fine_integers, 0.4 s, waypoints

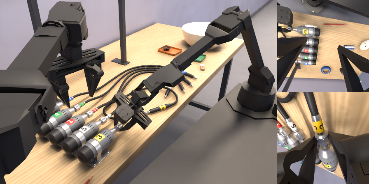R 360 9 48, 44 32 -84, -86 -13 -49, 24. L 303 186 284, 1 4 -100, 0 100 4, 66. Camera -145 470 613, 57 -63 -53, -75 -66 0
36043,890,4843,-20106,16234,-1977,2400,30319,18608,28413,-8,31295,634,6600

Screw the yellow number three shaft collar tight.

36238,962,4896,-22110,19824,3242,1901,30299,18594,28421,-10,31283,613,6600
